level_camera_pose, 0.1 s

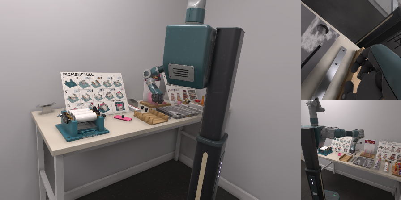R 79 332 1272, 1 100 0, 67 -1 -75, 9, tips 18 30 106, 18 64 108, 6 43 74, -10 40 66, -21 39 60. Base. Camera 1213, 2 24 97, 100 -9 0
R520583568501600500567499425009t500500500i500500500m500500500r500500500l500500500 B500500500

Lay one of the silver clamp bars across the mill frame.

Rm500500499 B489461497
